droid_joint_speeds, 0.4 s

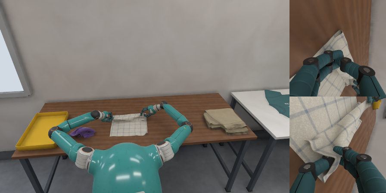R joints 92 69 -47 80 119 -56 -44, 676 -160 852, 30 76 -58, 27 52 81, 0, tips 0 -5 145, 12 -1 146, -12 2 147. L joints 103 75 -63 112 -116 48 37, 646 116 861, 63 -44 -64, 52 -37 77, 0, tips 0 1 143, 12 2 144, -12 0 146. Torso joints 295. Base. Camera -694 -25 1877, 85 -10 -52, -11 -99 0

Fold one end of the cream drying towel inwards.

[-0.02, -0.04, 0.00, -0.04, -0.04, -0.10, -0.23, 1.00, 0.000, 0.000, 0.000, 0.000, 0.000, 0.000, 0.000, 0.000, 0.000, -0.08, 0.00, -0.02, 0.07, -0.07, -0.01, 0.02, 1.00, 0.000, 0.000, 0.000, 0.000, 0.000, 0.000, 0.000, 0.000, 0.000, 0.000, 0.000, 0.000, 0.000]
